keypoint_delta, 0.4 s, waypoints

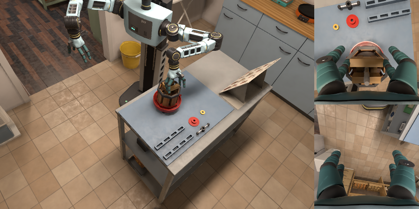R -388 944 1053, 0 100 0, 84 0 -55, 112, tips 19 -66 131, 19 66 131, -19 66 131, -19 -66 131. L 209 1046 924, 18 93 -31, -86 0 -50, 97, tips 19 57 131, 19 -56 131, -19 -48 133, -19 47 133. Base. Camera 1285, 7 80 60, 100 -9 0

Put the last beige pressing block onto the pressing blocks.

R500500500 L492514509497502500505500505t500500500i500500500m500517500r500482500 B500500500
